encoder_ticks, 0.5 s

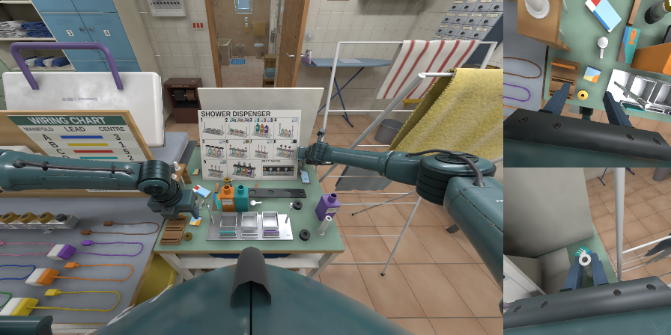R joints 76 30 -105 62 -147 37 -100, 715 -254 76, 76 -10 -64, -14 -99 0, 16. L joints 96 52 -120 121 71 -64 75, 393 211 89, 14 0 -99, 0 -100 0, 62. Torso joints 452. Base. Head 0 44. Camera 112 0 564, 72 0 -69, 0 -100 0
2917,2387,849,2750,379,2475,907,16,3142,2640,679,3430,2854,1322,2896,62,452,0,0,2048,2047,2544

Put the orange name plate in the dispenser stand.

2916,2386,849,2748,378,2474,907,12,3154,2736,657,3397,2830,1363,2786,62,453,0,0,2048,2046,2544
